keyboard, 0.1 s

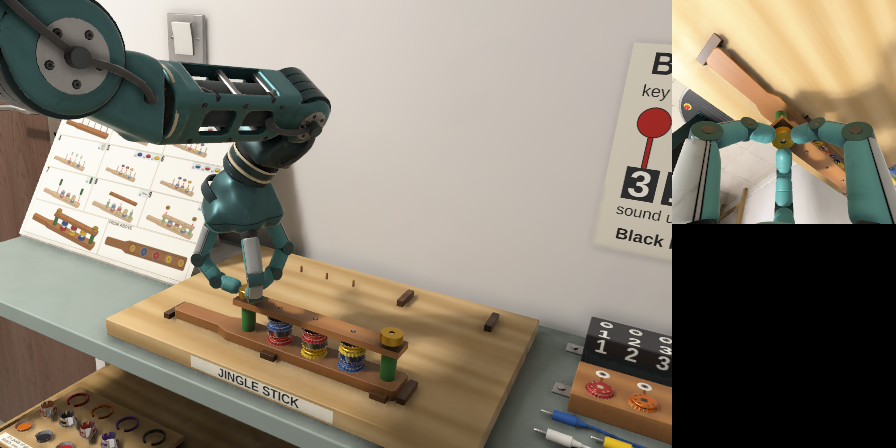R -90 325 656, 9 100 -2, 97 -9 -22, 20, tips 0 -19 136, 15 9 136, -15 9 136. Base. Camera 414, 2 33 95, 100 -5 0

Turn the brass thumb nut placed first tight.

> f1 s1 e10 x15 thumb 0 1 -1 index -2 -1 -2 middle 2 -1 -2
